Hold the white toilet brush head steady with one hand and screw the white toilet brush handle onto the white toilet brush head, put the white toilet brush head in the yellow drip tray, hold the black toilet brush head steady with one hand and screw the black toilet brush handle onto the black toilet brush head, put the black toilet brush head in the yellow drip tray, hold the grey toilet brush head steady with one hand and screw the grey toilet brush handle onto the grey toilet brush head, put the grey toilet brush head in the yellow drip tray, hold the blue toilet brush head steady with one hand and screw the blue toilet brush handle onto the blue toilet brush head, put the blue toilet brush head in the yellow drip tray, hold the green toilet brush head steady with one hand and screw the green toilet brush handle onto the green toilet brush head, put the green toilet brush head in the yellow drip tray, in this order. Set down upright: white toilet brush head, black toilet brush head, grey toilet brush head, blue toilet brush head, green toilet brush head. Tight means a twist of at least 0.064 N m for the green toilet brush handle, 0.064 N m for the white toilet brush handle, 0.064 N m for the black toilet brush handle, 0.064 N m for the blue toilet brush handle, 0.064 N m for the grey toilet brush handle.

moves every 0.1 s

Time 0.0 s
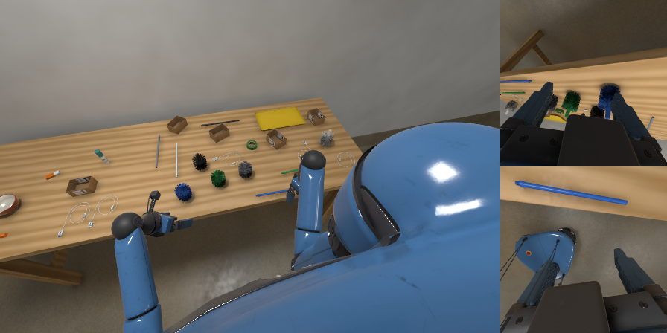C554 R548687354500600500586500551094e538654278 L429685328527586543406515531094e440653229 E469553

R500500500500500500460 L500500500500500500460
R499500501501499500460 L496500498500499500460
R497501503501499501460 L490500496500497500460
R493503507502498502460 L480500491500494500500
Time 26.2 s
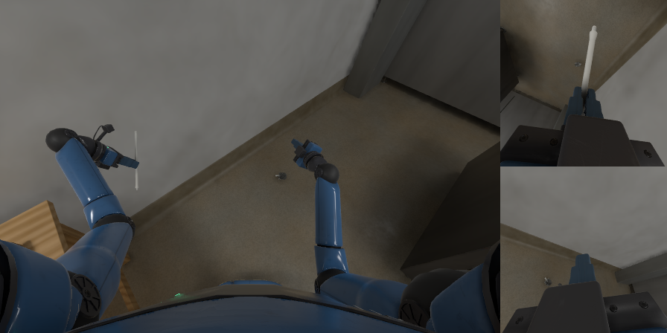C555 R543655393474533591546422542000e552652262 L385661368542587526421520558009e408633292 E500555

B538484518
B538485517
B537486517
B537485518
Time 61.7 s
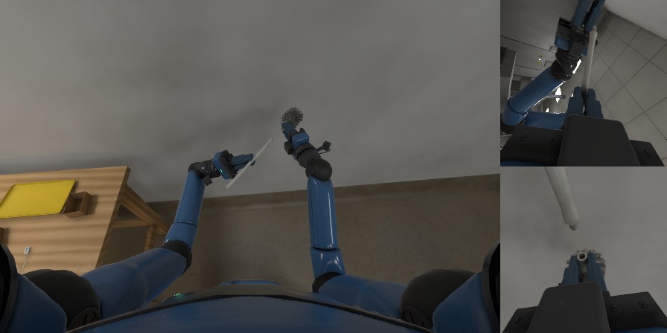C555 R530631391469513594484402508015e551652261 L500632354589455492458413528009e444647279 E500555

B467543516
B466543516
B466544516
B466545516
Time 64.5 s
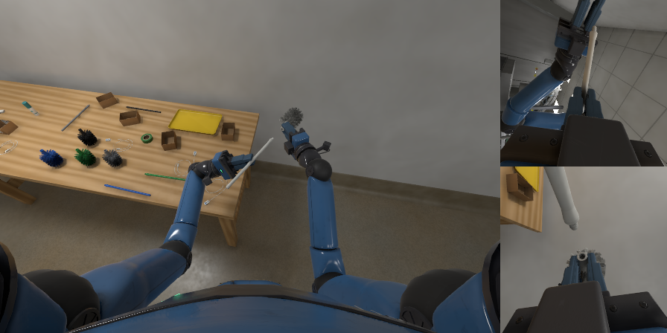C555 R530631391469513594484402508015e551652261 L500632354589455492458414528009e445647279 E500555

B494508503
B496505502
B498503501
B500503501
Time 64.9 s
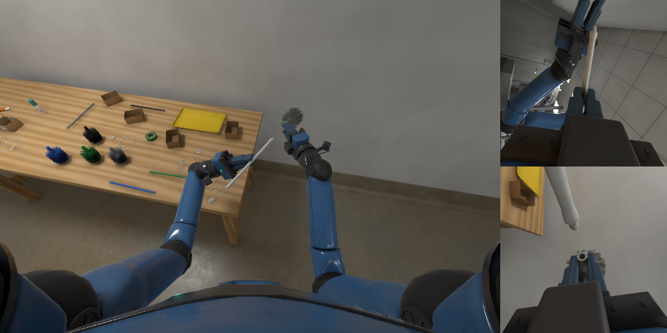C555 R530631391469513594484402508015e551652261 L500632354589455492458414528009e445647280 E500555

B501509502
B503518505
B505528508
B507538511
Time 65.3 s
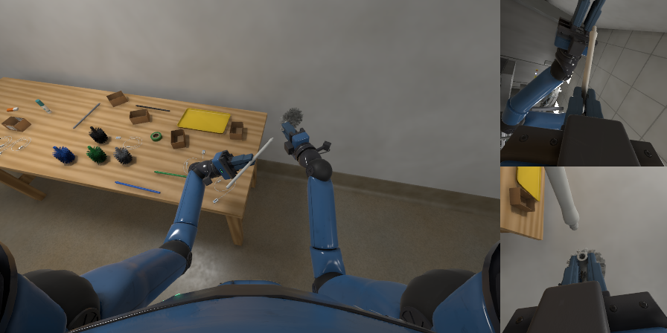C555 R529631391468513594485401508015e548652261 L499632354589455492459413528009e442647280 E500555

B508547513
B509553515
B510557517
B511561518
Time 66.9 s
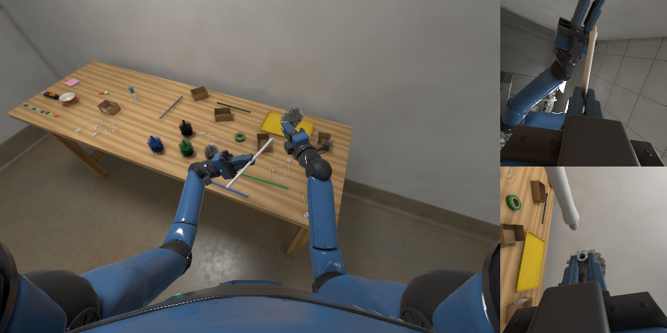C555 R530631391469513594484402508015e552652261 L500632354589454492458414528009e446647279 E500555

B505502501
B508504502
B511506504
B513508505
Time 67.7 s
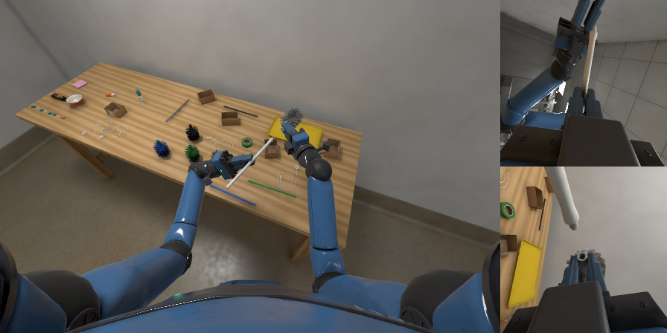C555 R530631391469513594484402508015e551652261 L500632354589455492458413528009e444647280 E500555

B525515508
B528516510
B529517511
B531518511
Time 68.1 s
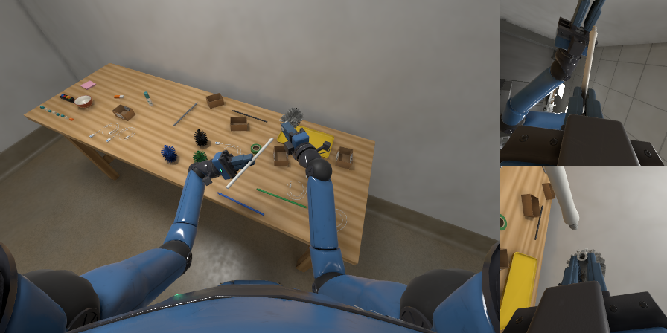C555 R530631391469513594484402508015e551652261 L500632354589455492458413528009e445647279 E500555

B532519511
B534519512
B535520512
B536521512
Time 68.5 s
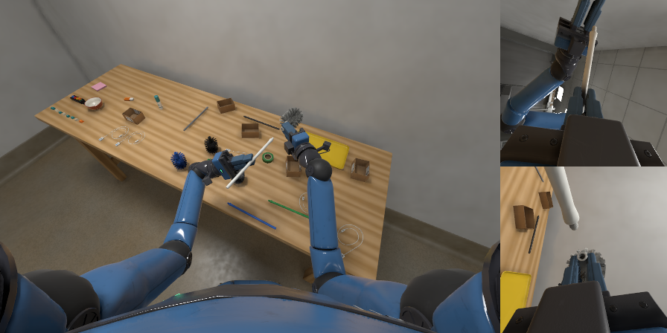C555 R529631391469513594484402508015e550652261 L500632354589455492458413528009e444647279 E500555

B536521513
B536521513
B537522513
B537522513
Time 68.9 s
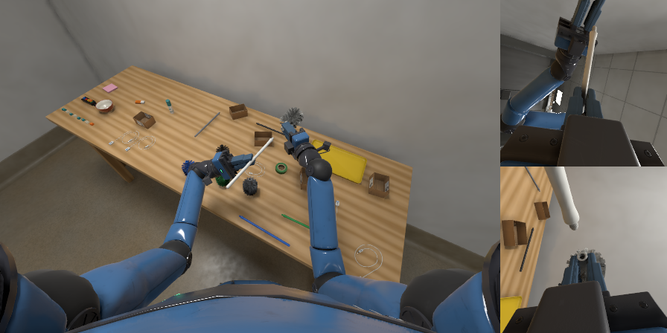C555 R530631391469513594484402508015e551652261 L500632354589455492458413528009e445647279 E500555

B537521513
B536521512
B535521512
B534520512
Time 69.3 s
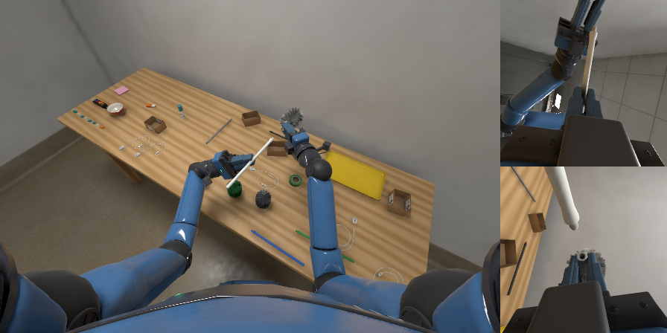C555 R530631391469513594484402508015e549652263 L500632354589455492458413528009e443647281 E500555

B534519512
B532518512
B531518511
B529517510
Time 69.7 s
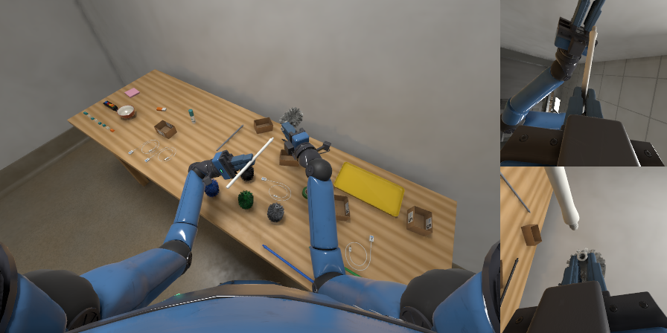C555 R530631391469513594484402508015e551652261 L500632354589455492458414528009e445647279 E500555

B527516509
B525514509
B523513508
B521512507
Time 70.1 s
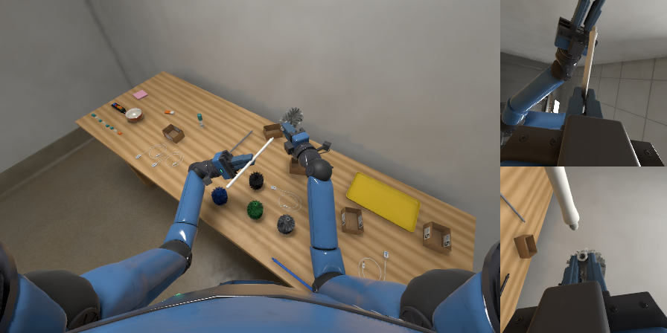C555 R530631391469513594484402508015e551652261 L500632354589455492458414528009e445647279 E500555

B518511506
B515509506
B513507505
B511506503
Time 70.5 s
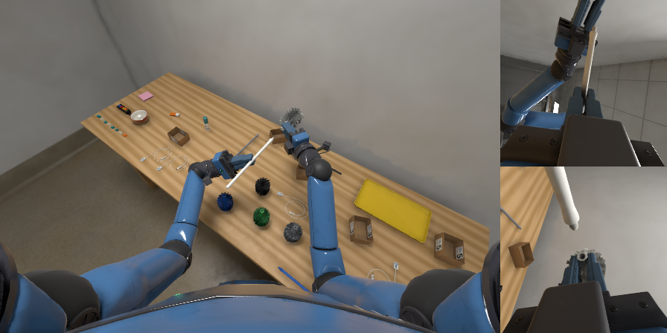C555 R530631391469513594484402508015e551652261 L500632354589455492458414528009e445647279 E500555

B507504502
B504502502
hold
hold
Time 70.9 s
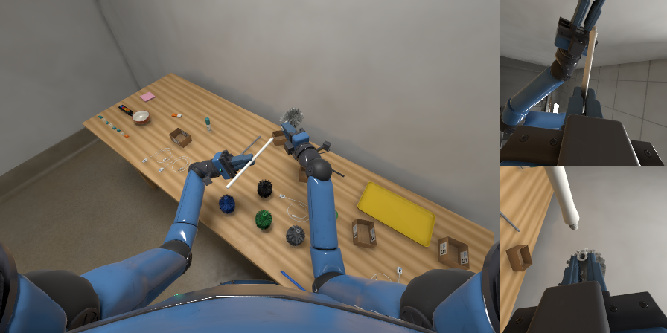C555 R530631391469513594484402508015e551652261 L500632354589455492458414528009e445647279 E500555

hold
hold
hold
hold
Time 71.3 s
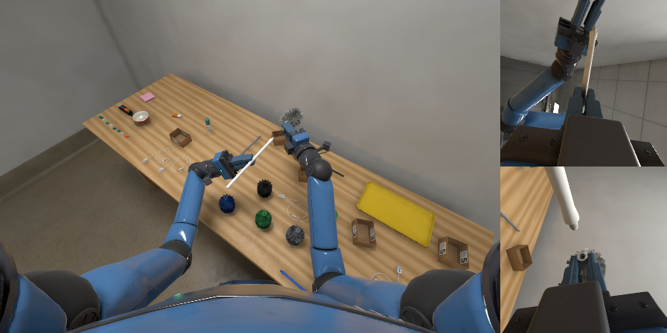C555 R530631391469513594484402508015e551652261 L500632354589455492458413528009e445647279 E500555

L503500504
L507499508
L511498513
L514499517
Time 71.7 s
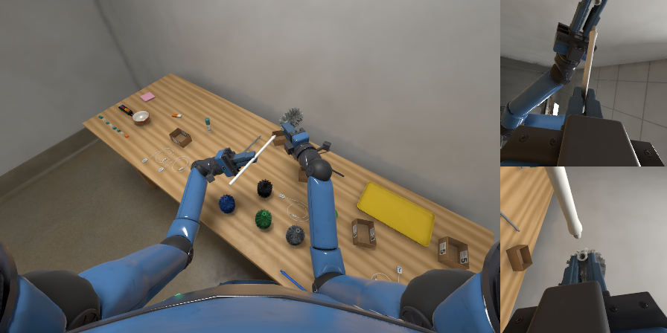C555 R530631391469513594484402508015e551652261 L502632356589454492458414528009e446646283 E500555

L512499515
L508500510
L503500504499500501500
hold
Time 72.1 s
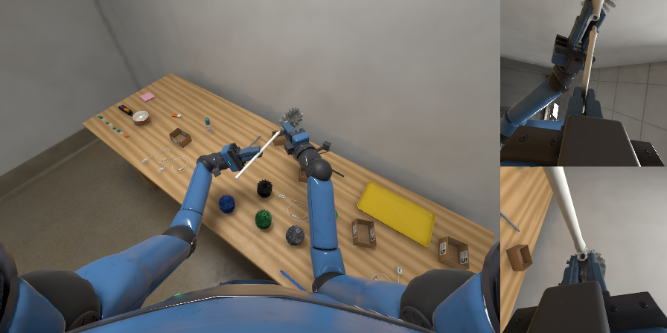C555 R530631391469513594484402508015e551652261 L506632362589455492459414529009e447643288 E500555

L500499499
hold
hold
hold
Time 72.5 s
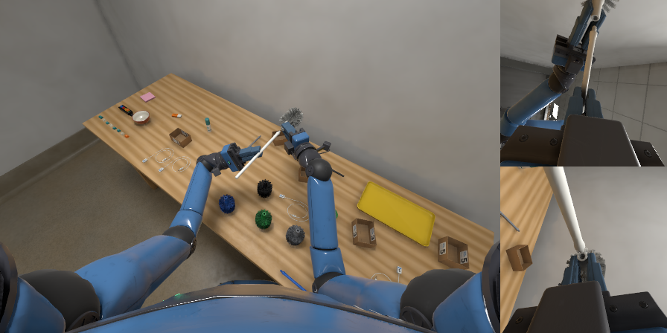C555 R530631391469513594484402508015e551652261 L507632362589455492459413529009e447643288 E500555

L503501504501500499500
L505502507
L505501506
L503500504
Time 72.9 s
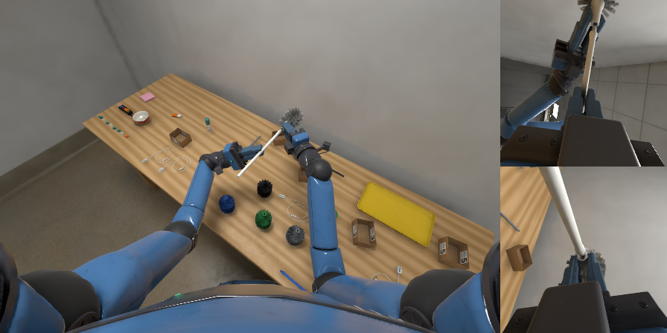C555 R530631391469513594484402508015e551652261 L508633364589454491458414528009e448641292 E500555

L502500503
L502500502
L502499502
L502499502501500501500
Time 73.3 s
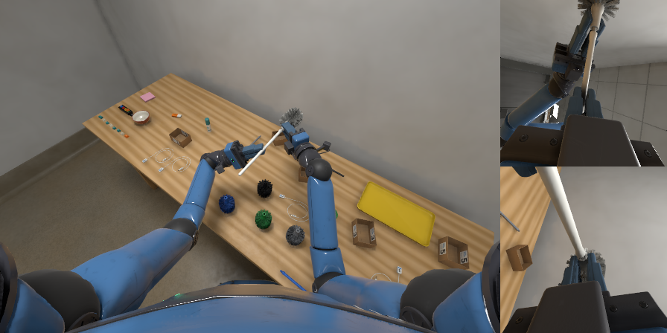C555 R530631391469513594484402508015e551652261 L509633365589454492458414528009e448641293 E500555

L501499501505500505500
L501499501508499510500
L501499501512499515500
L501499500515499518500
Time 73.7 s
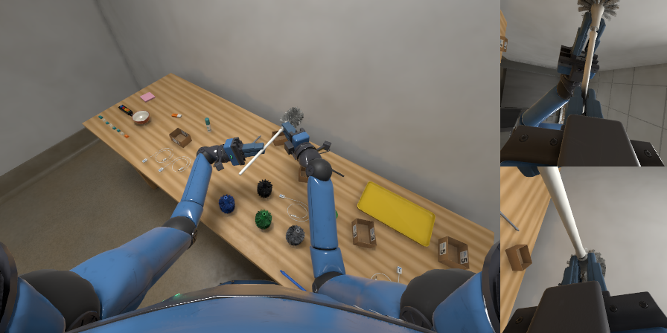C555 R530631391469513594484402508015e551652261 L509633366594469487472406517009e447640294 E500555

L501499500516499520500
L501499500516499520500
L501499500516499520500
L501499500516499520500
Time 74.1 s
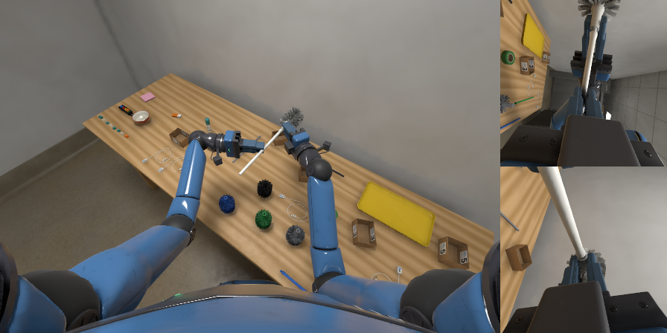C555 R530631391469513594484402508015e551652261 L509632366599503485502400494009e446639295 E500555

L501499501516499519500
L501499501516499519500
L501499500516499520500
L501499500516499520500
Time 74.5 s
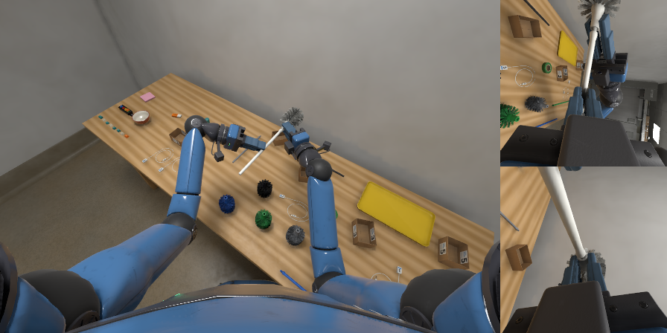C555 R530631391469513594484402508015e551652261 L509632366593536491532410471009e448639296 E500555

L501499500516499520500
L501499500516499520500
L501499500516499520500
L501499500516499520500
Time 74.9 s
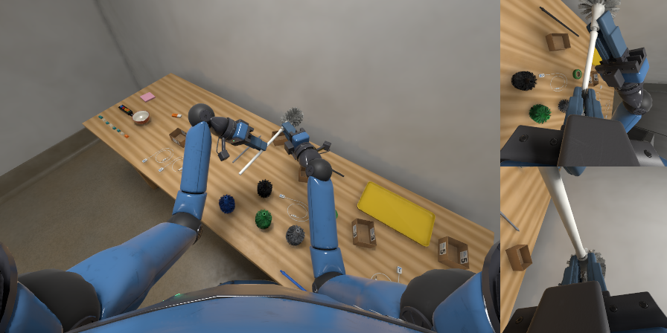C555 R530631391469513594484402508015e551652261 L509632366577563505557433452009e452638297 E500555

L501499500516499520500
L501499500516500520500
L501499500516500520500
L501500500516499520500
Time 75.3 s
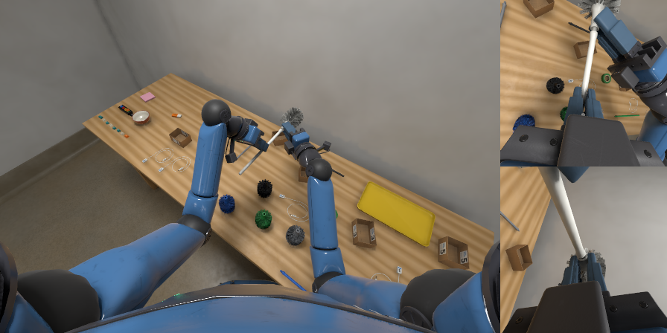C555 R530631391469513594485402508015e551652261 L510632366555581523574467441009e459638295 E500555

L502500500516499520500
L501500500516500520500
L501500500516500520500
L501500500516499520500
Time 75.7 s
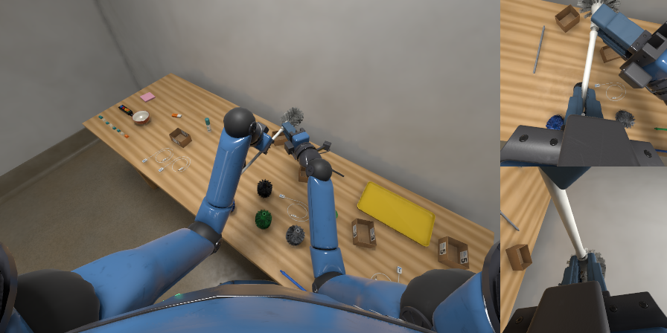C555 R530631391469513594484402508015e551652261 L510632366528585544579505439009e467639290 E500555

L501500500516500520500
L501500500516500520500
L501500500516500520500
L501500500515500520500
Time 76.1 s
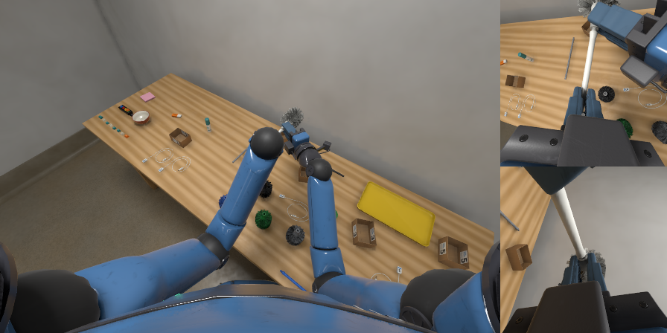C555 R530631391469513594484402508015e551652261 L510632366502577564572543446009e472641282 E500555

L501499500513500517500
L501499500511500513500
L501499500506501507500
L501500500502501502500
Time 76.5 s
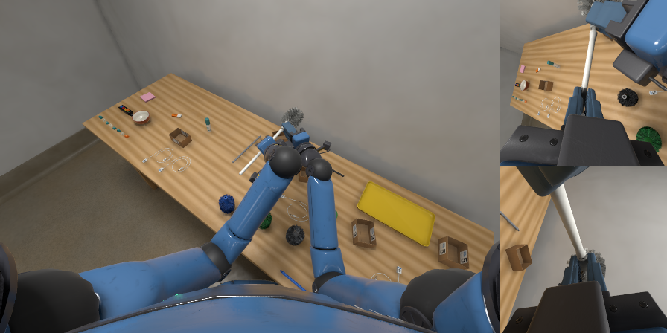C555 R530631391469513594484402508015e551652261 L510632366487566574562564454009e473643277 E500555

hold
hold
L501499500500501500521
hold
hold
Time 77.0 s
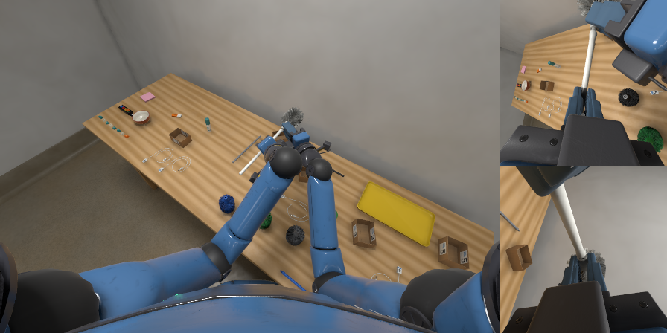C555 R530631391469513594484402508015e551652261 L510632366487565575561564454009e473643277 E500555

hold
L500500500
hold
L499500499499500497500
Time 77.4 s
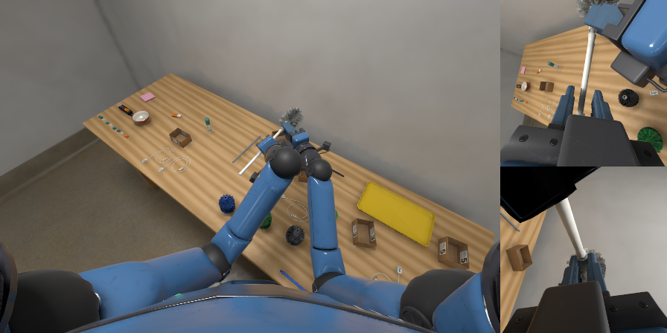C555 R530631391469513594484402508015e551652261 L510632366488565575561564454030e473643277 E500555

L497498496492502483500
L495495491484505468500
L492492491482506462500
L490492493482504461500
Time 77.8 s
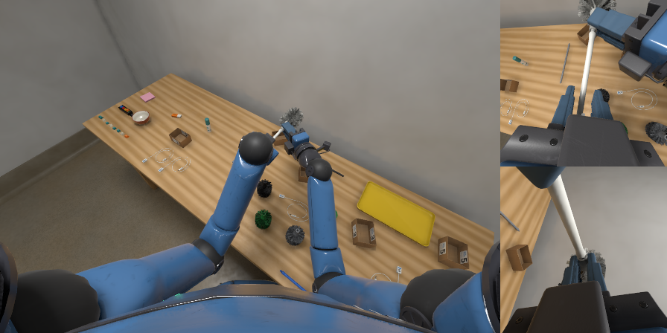C555 R529631391469513594484402508015e550652261 L508630363520577561577526442030e466643281 E500555

L489493494481503461500
L488494495481501460500
L487496495481499460500
L487499496481498460500
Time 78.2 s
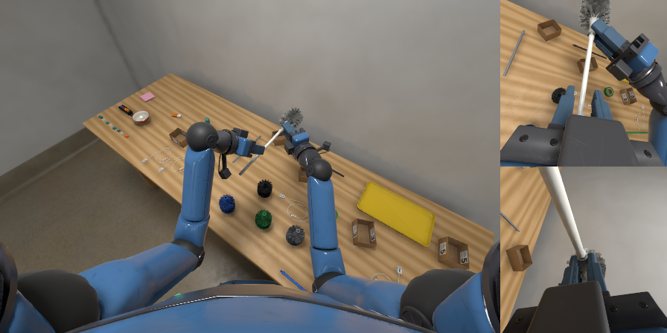C555 R530631391469513594484402508015e551652261 L503628361565564540572462442030e452646281 E500555

L487502496481496461500
L487503496480495462500
L488505496479494463500
L490508496478493463500
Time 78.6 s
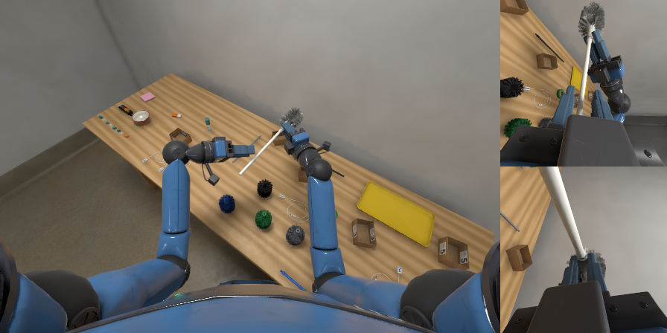C555 R530631391469513594484402508015e551652261 L498629359589533531543418463030e444650270 E500555

L492510494477492464500
L493510493476492466500
L495509492474492467500
L497509491473492467500
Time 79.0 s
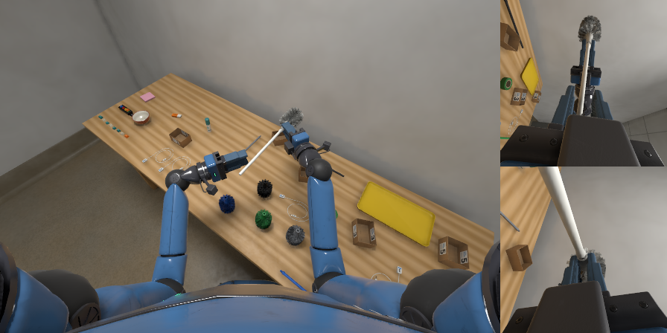C555 R530631391469513594484402508015e551652261 L494634356592491539488401505030e443653254 E500555

L499508490472492468500
L500507489471492470500
L501505488470493471500
L502503488469495471500
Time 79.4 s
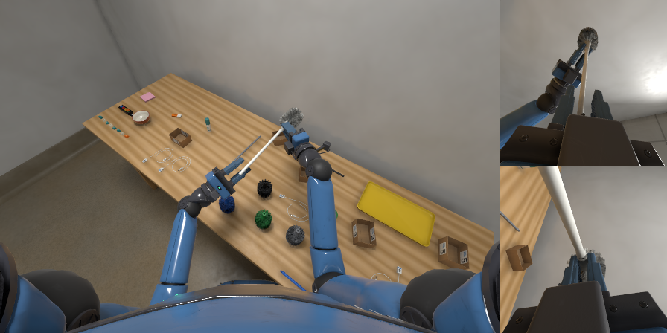C555 R530631391469513594484402508015e551652261 L494637352578474556447424538030e443653237 E500555

L502501489468496472500
L502499490468497473500
L501498492472499476500
L500497493475500479500
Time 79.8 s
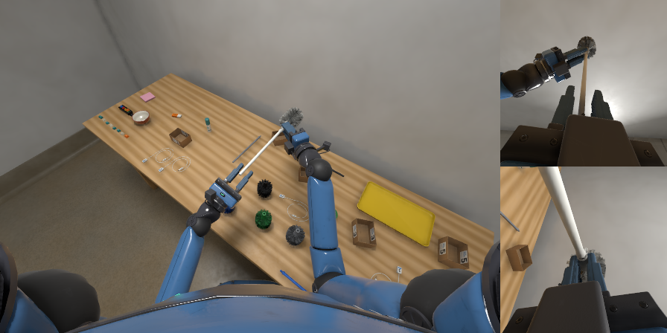C555 R530631391469513594484402508015e551652261 L495637348564475573423477559030e438651226 E500555

L500496495477500481500
L500496496479501483500
L499496497481502484500
L499496497481502485500
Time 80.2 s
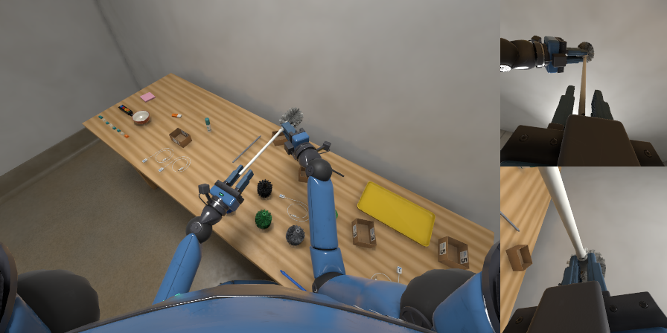C555 R530631391469513594484402508015e551652261 L495636345559485580424524560030e435650223 E500555

L499496498480503484500
L497496499479504482500
L497496499479505482500
L498497499486503488500
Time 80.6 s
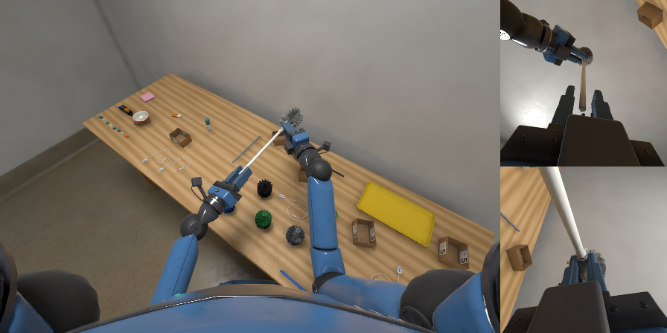C555 R530631391469513594484402508015e551652261 L494634345561495579439560551030e436650222 E500555

L499499500494501495500
hold
hold
L500499500500500500470
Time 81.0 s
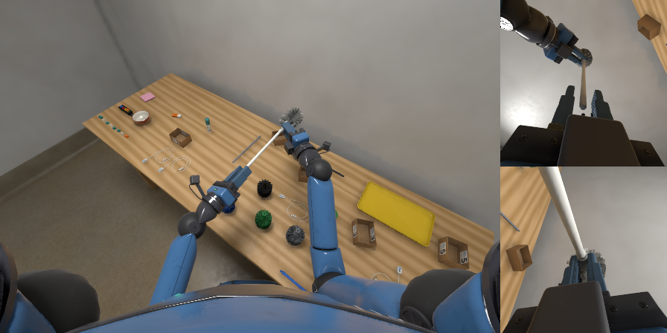C555 R530631391469513594484402508015e551652261 L493634345561497579442566548030e437650222 E500555

hold
hold
hold
hold
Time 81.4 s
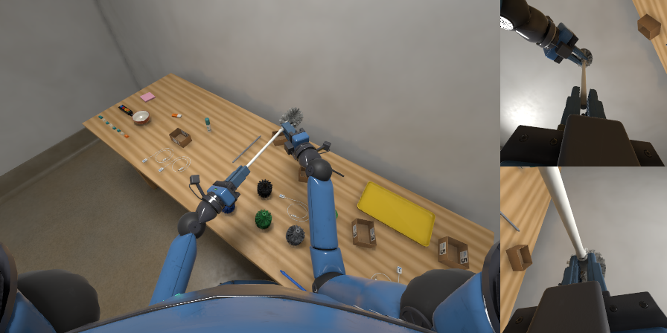C555 R530631391469513594484402508015e551652261 L493633345561497579442566548014e437650222 E500555

hold
L500500499501500501500
L500500499513499516500
L500500500527498535500
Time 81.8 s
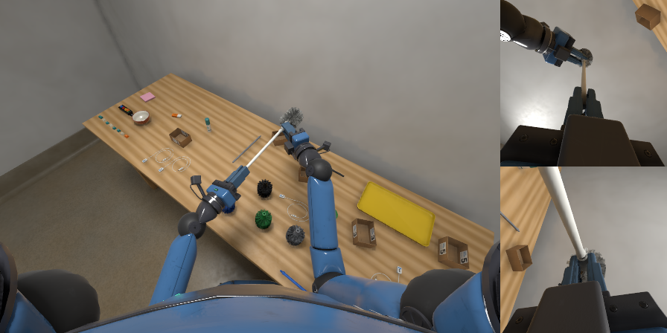C555 R529631391468513594484402508015e551652261 L494633345561496579435555553009e436650222 E500555

L500500500534498544500
L500500500535498545500
L500500500535498545500
L500500500536498546500
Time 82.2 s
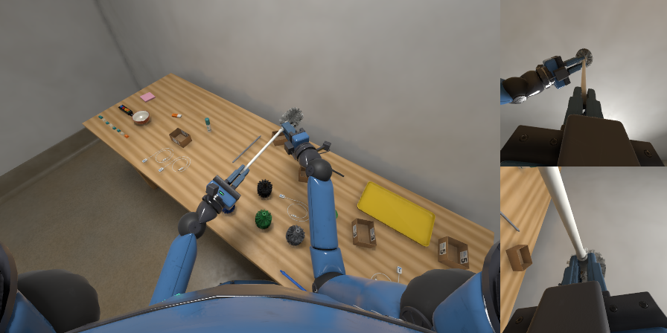C555 R530631391468513594484402508015e551652261 L494633345561496579424472558009e436650222 E500555

L500500500536498546500
L500500500535498546500
L500500500535498546500
L500500500536498546500
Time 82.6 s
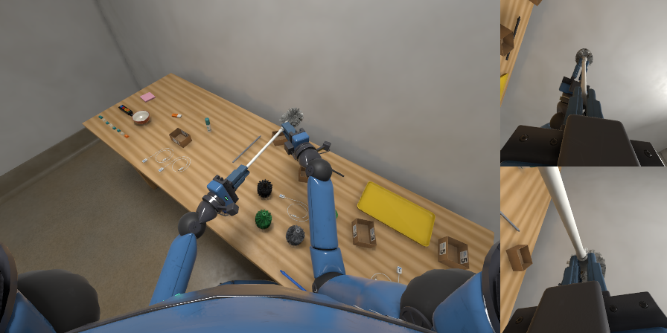C555 R530631391469513594484402508015e551652261 L494633345561496579477404513009e437650223 E500555

L500500500536498546500
L500500500535498546500
L500500500535498546500
L500500500535498546500
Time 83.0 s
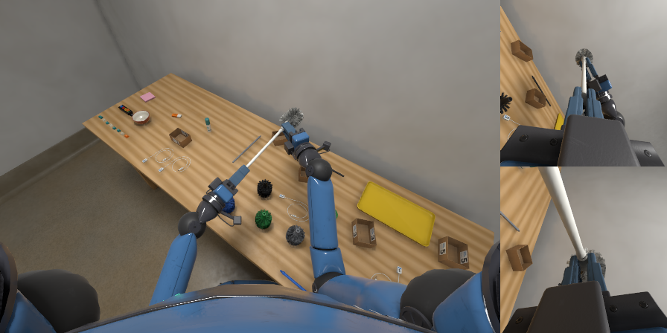C555 R530631391469513594484402508015e551652261 L494633345561496579544419461009e437650223 E500555

L500500500535498546500
L500500499535498546500
L500500500536498546500
L500500500536498546500
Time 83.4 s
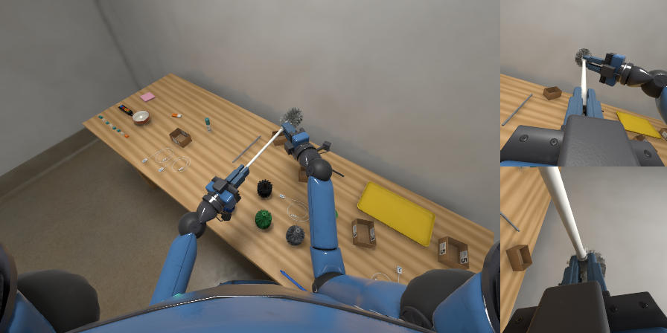C555 R530631391469513594484402508015e551652261 L494633345561496579579496438009e437650223 E500555

L500500500535498546500
L500500500535498546500
L500500500535498545500
L500500500535498545500
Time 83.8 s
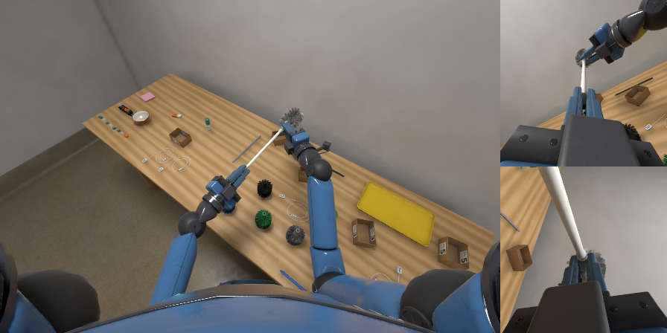C555 R530631391469513594484402508015e551652261 L494633345562496579554575461009e437650223 E500555

L500500500536498546500
L500500500536498546500
L500500500536498546500
L500500500534498544500
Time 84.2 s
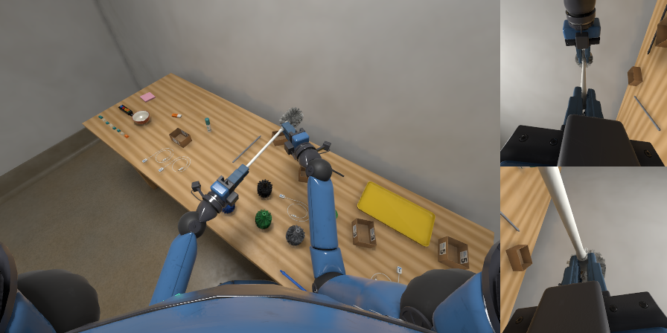C555 R530631391469513594484402508015e551652261 L494633345562496579489598514009e437650223 E500555

L500500499523498530500
L500500499509499512500
L500500500
hold
L500500500500500500515
